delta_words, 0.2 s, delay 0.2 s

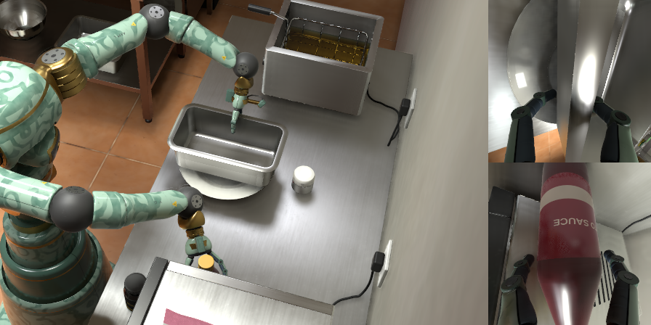R -21 1246 674, 25 64 -73, 95 0 33, 77, tips 0 -45 97, 0 43 98. L 39 1283 1149, -11 91 -40, -24 -41 -88, 28, tips 0 20 96, 0 -19 97. Camera 1365, 4 78 63, 100 -5 0

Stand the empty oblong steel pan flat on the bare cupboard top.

R down 1 near 1 close 34t500515500i500482499 L right 0 close 1t500500500i500500500
